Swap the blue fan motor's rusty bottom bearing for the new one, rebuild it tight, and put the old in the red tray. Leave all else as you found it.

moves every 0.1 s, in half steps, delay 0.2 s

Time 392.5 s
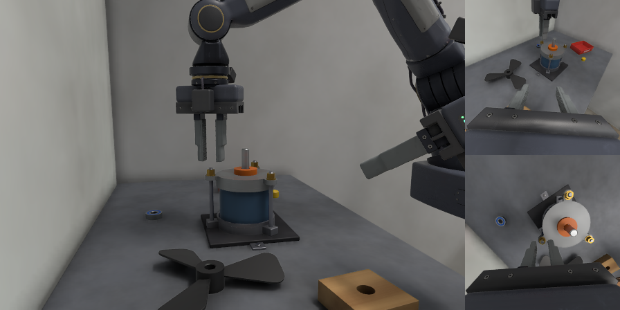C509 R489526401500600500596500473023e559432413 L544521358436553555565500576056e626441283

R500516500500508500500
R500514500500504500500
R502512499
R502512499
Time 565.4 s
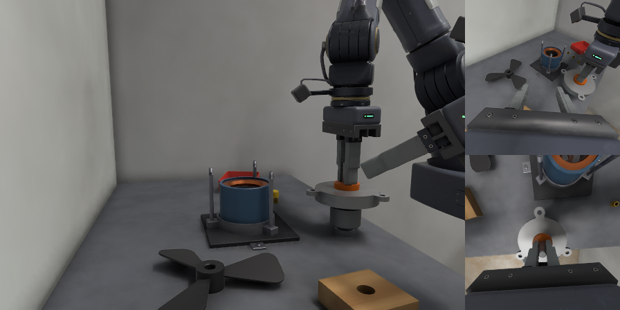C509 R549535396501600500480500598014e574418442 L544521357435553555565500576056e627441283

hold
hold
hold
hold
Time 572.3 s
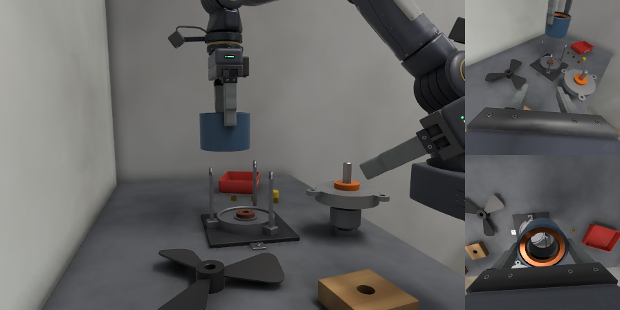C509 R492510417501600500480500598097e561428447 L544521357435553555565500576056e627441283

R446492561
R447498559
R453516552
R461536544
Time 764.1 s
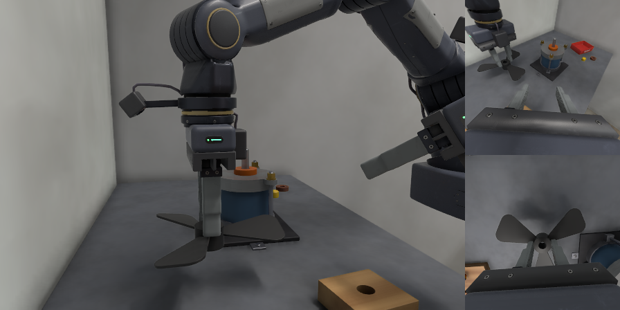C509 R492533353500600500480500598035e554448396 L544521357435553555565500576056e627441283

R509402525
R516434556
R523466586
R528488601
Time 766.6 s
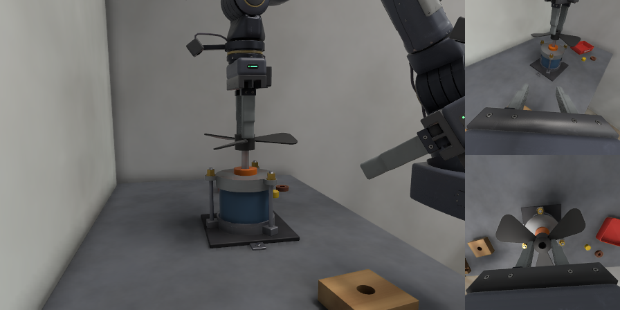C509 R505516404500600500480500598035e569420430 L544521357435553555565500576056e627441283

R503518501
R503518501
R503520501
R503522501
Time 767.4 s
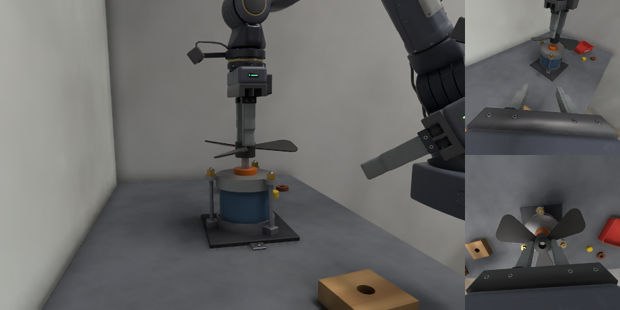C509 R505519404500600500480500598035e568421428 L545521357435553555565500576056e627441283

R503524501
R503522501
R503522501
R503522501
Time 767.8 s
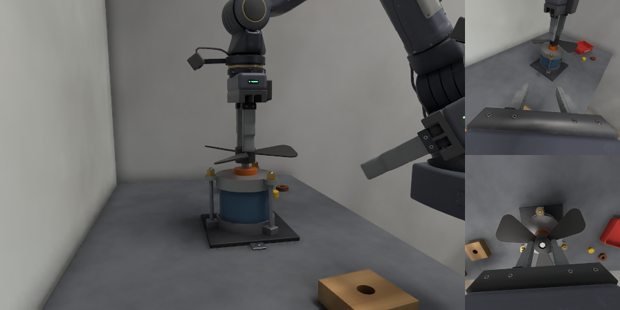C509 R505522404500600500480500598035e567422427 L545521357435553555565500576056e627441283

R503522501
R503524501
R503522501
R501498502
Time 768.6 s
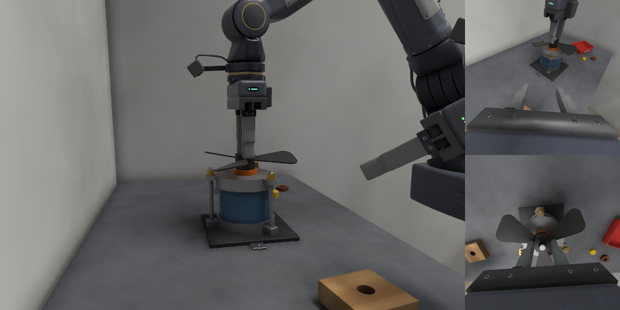C509 R505524404500600500480500598035e567423427 L544521357435553555565500576056e627441283

hold
R503500501500500500510
R503500501500500500509
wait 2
R502498499
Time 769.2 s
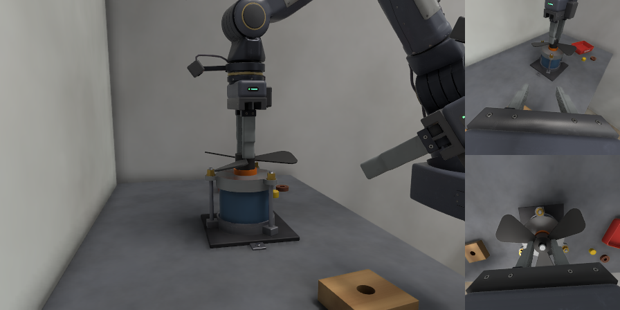C509 R505524404500600500480500598046e567423427 L544521357435553555565500576056e627441283

hold
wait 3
R501490502
R501480502
R503484501
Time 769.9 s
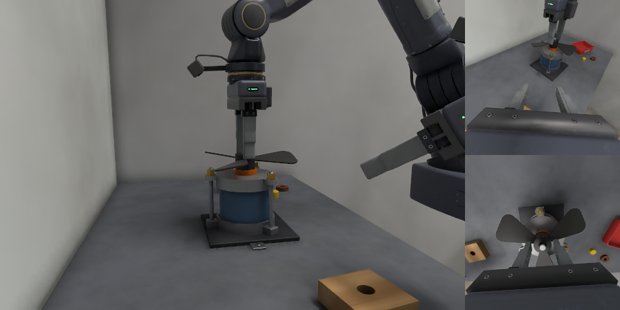C509 R505524404500600500480500598044e567423427 L544521357435553555565500576056e627441283

hold
hold
hold
R501498502500500500476
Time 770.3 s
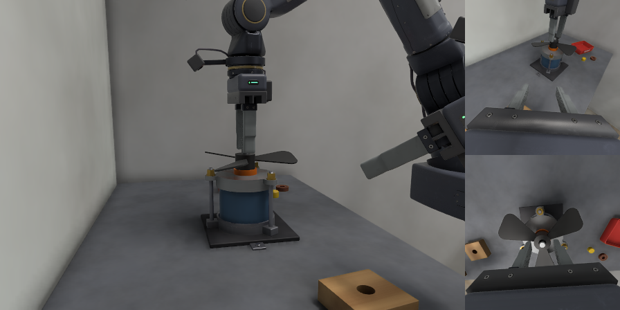C509 R505522404500600500480500598044e568422428 L544521357435553555565500576056e627441283

hold
hold
hold
hold
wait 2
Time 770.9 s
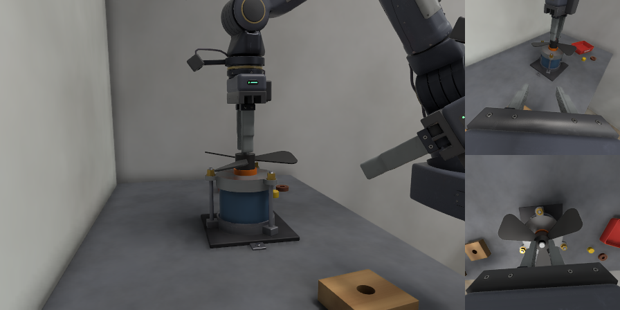C509 R505522404500600500480500598020e568422428 L544521357435553555565500576056e627441283

hold
R502504499
R502510499
R503514501
R503512501
R503516501
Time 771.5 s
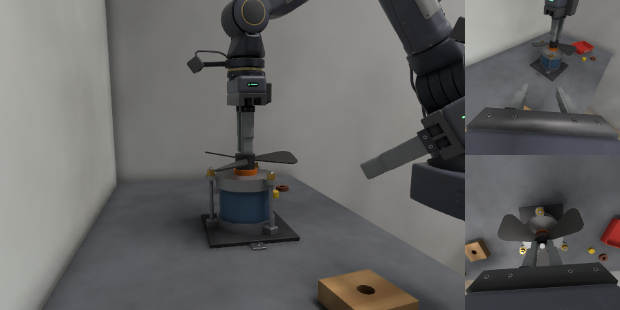C509 R505523404500600500480500598020e567422427 L544521357435553555565500576056e627441283

R503522501
R503528501
R503532501
R503534501
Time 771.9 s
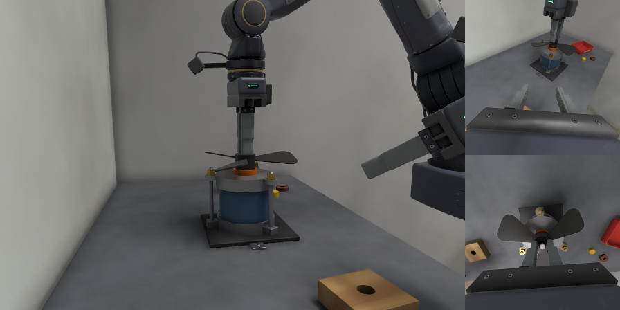C509 R505523404500600500480500598020e567423427 L545521357435553555565500576056e627441283

hold
hold
R503506501500500500520
R505480506
R514462531
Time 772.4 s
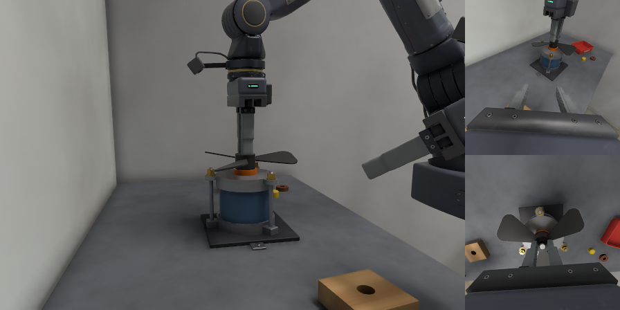C509 R505523404500600500481500598020e567423427 L545521357435553555565500576056e627441283

R526458563
R536474585
R539492597
R539500601
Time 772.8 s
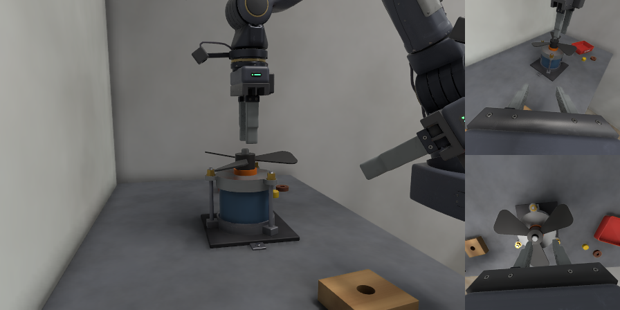C509 R508517413500600500480500598040e574418436 L544521357435553555565500576056e627441283

R538500599
R541498600
R540502598
R539516597
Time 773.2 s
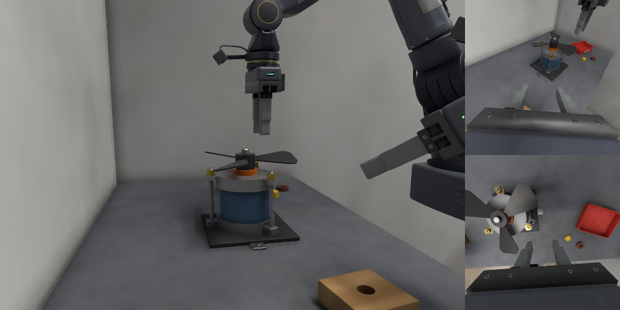C509 R516516434500600500480500598040e583415447 L544521357435553555565500576056e627441283

R535536587
R524564559
R516590535
R507596515
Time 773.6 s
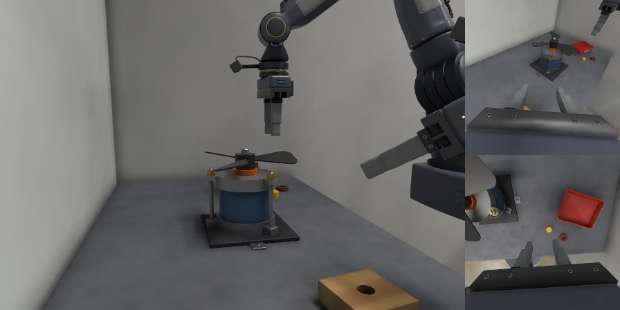C509 R524522454499600499481500598040e584415452 L544521357435553555565500576056e627441283

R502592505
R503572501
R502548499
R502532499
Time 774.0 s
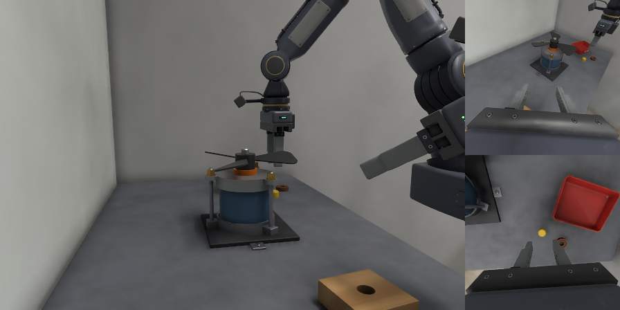C509 R525543457500600500480500598040e570422450 L544521357435553555565500576056e627441283

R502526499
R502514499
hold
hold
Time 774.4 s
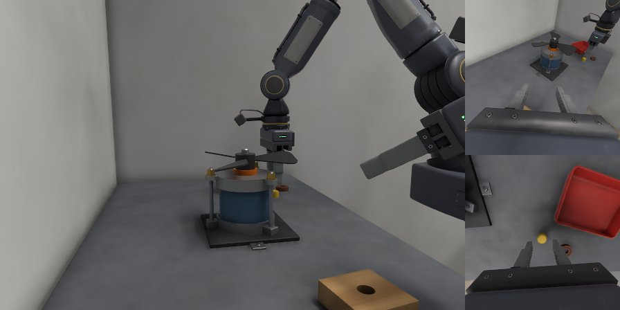C509 R525550457500600500480500598040e566425449 L544521357435553555565500576056e627441283

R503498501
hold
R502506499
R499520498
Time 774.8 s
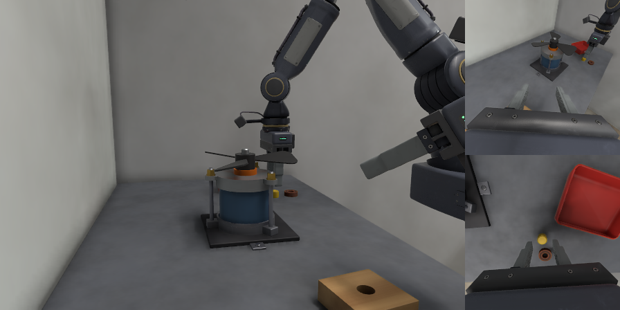C509 R525550457500600500480500598040e566425449 L544521357435553555565500576056e627441283

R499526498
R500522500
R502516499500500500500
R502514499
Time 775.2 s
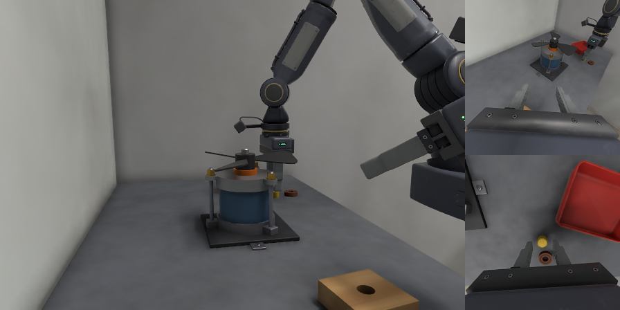C509 R524555457500600500481500598040e562428449 L544521357435553555565500576056e627441283

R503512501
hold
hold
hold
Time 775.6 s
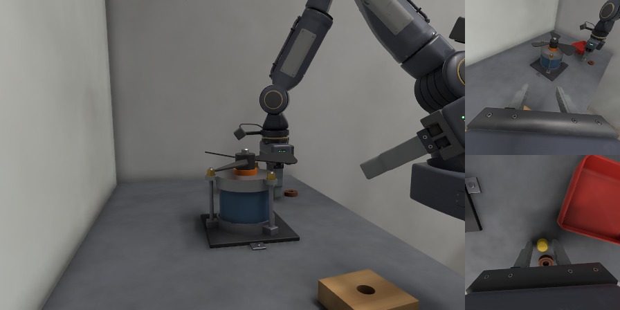C509 R524558457500600500481500598040e560430449 L544521357435553555565500576056e627441283

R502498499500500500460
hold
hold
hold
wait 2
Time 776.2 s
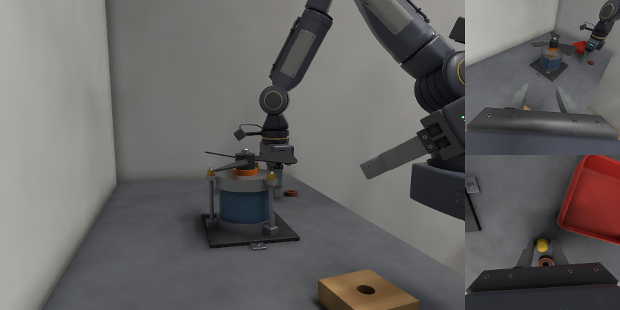C509 R524558457500600500481500598023e560429449 L544521357435553555565500576056e627441283

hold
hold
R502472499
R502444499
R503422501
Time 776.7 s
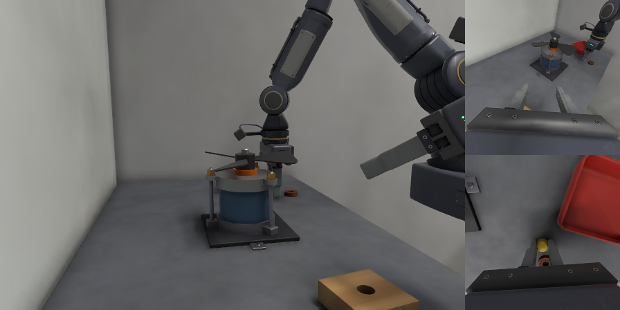C509 R524556457500600500481500598022e562428449 L544521357435553555565500576056e627441283

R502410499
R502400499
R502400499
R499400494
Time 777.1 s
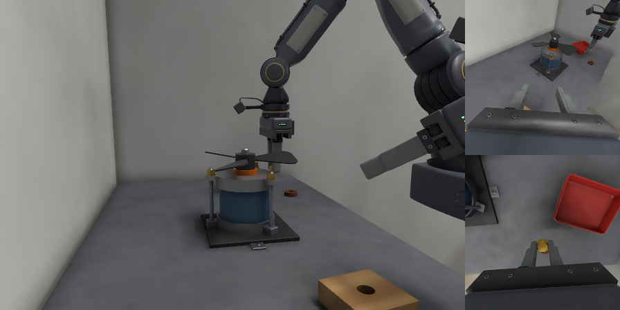C509 R524537457500600500481500598022e576419450 L544521357435553555565500576056e627441283

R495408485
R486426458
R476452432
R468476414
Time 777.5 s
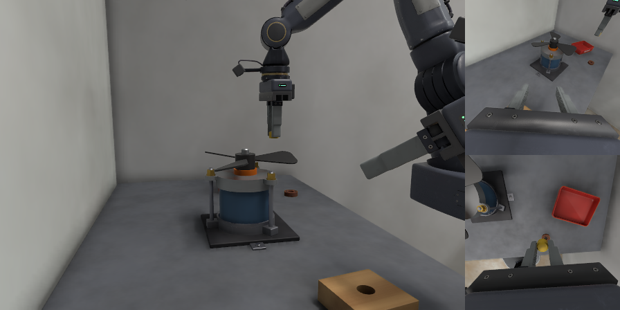C509 R523517453500600500481500598022e588414453 L544521357435553555565500576056e627441283

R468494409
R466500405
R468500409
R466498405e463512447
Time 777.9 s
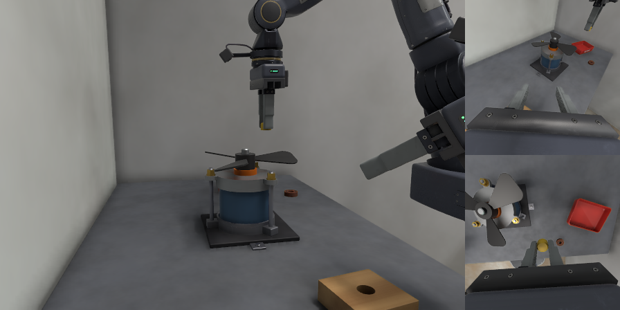C509 R516514433500600500481500598022e582415446 L544521357435553555565500576056e627441283

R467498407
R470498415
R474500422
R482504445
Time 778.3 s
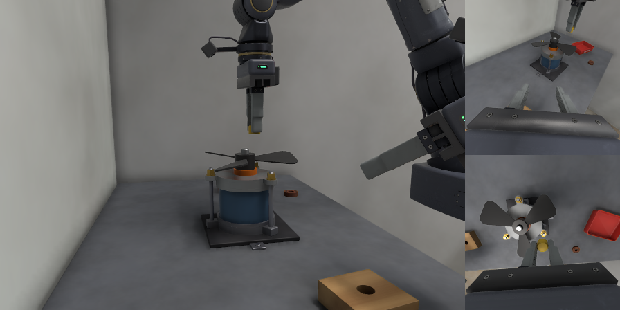C509 R508514413500600500481500598022e574418434 L544521357435553555565500576056e627441283

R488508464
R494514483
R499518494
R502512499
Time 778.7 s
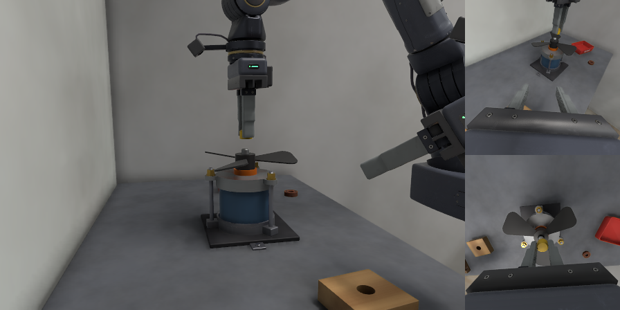C509 R505516404500600500481500598022e570421429 L544521357435553555565500576056e627441283

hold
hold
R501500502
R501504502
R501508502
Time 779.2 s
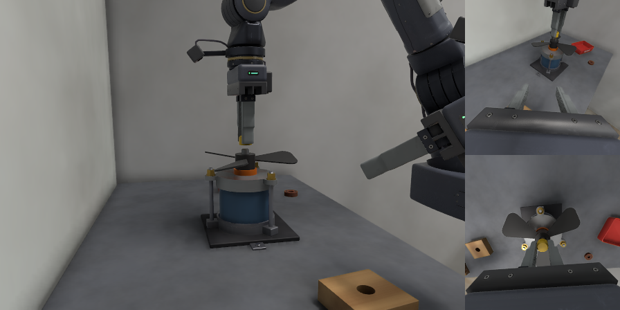C509 R505518404500600500481500598022e569421428 L544521357435553555565500576056e627441283

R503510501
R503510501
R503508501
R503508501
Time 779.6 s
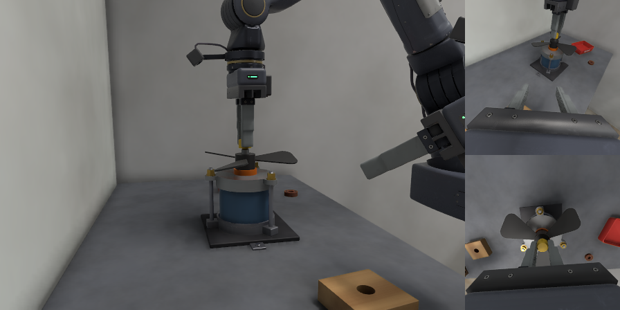C509 R505520404500600500481500598022e568422428 L544521357435553555565500576056e627441283

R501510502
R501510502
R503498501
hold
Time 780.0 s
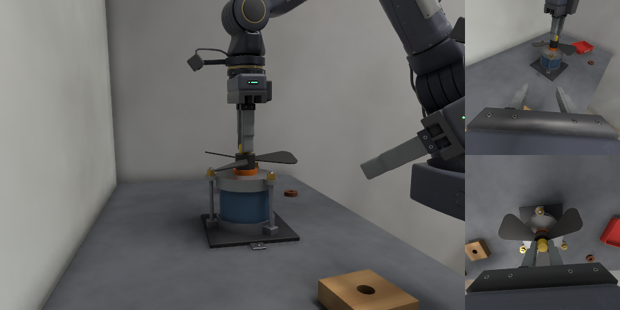C509 R505522404500600500481500598022e568422428 L544521357435553555565500576056e627441283

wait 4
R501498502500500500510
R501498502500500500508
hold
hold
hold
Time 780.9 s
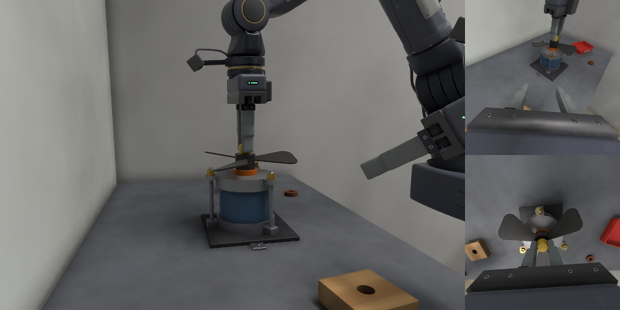C509 R505522404500600500481500598022e568422428 L544521357435553555565500576056e627441283

hold
hold
R502500499
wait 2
R502496499
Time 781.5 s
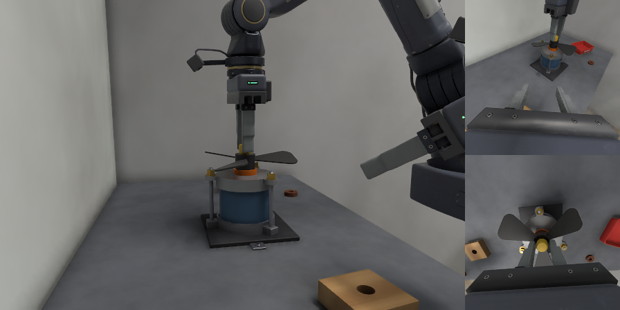C509 R505522404500600500481500598030e568422428 L544521357435553555565500576056e627441283

R503490501
R503482501
R503480501
R501482502
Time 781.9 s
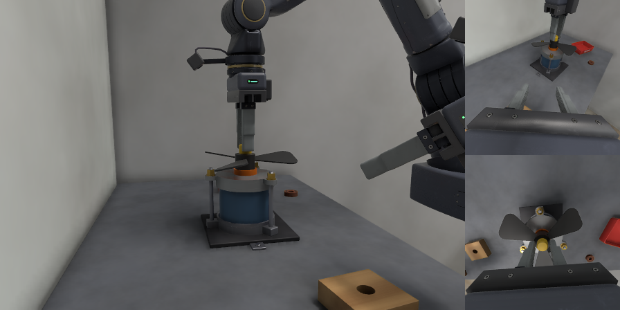C509 R505520404500600500481500598030e568422428 L544521357435553555565500576056e627441283

R501488502
hold
hold
R502498499500500500477
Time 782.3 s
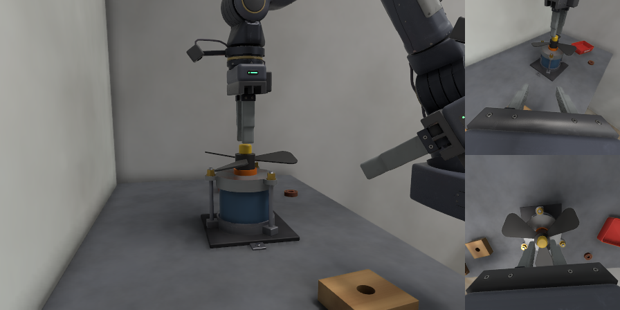C509 R505518404500600500481500598030e569421429 L544521357435553555565500576056e627441283

hold
hold
hold
hold
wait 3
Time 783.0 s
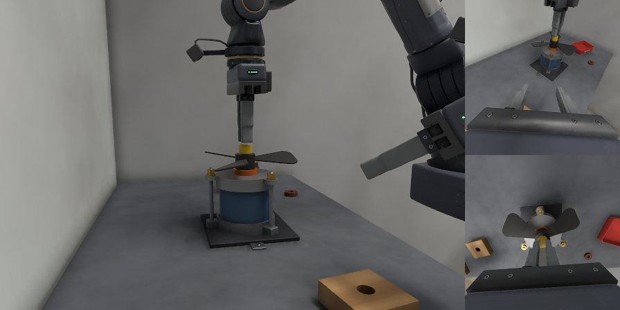C509 R505518404500600500481500598004e569421428 L544521357435553555565500576056e627441283

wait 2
R503506501
R503512501
R503514501
R501516502
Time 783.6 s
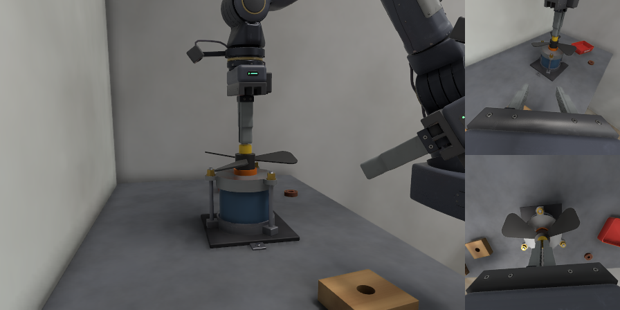C509 R505519404500600500481500598004e569421428 L544521357435553555565500576056e627441283

R501522502
R501528502
R501534502
R501538502
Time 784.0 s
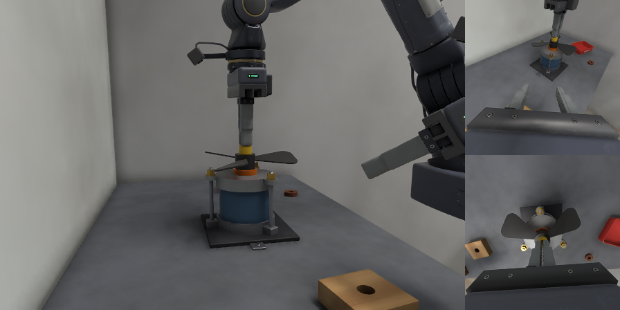C509 R505519404500600500481500598004e568422428 L545521357435553555565500576056e627441283

R501540502
hold
hold
R501514502502500499540
R503490507502500499540
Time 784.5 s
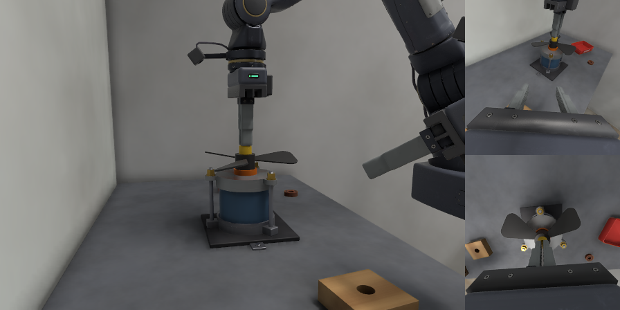C509 R505519404499600500481500598004e568422428 L545521357435553555565500576056e627441283

R516480535500506500540
R529474566498510501540
R537482587498512501538
R537494593500514500500
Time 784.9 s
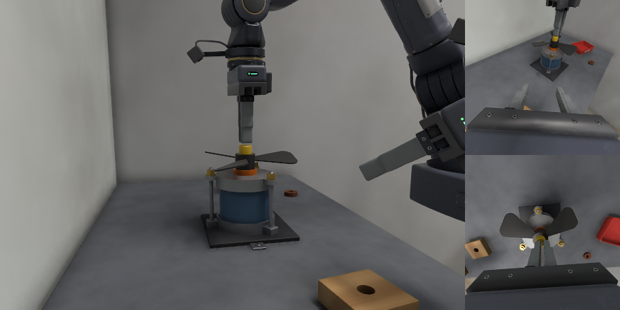C509 R507517408500600500483500599021e573419433 L544521357436553555565500576056e627441283

R537500593500514500500
R539498592500514500500
R540498594500514500500
R540498594502514499500
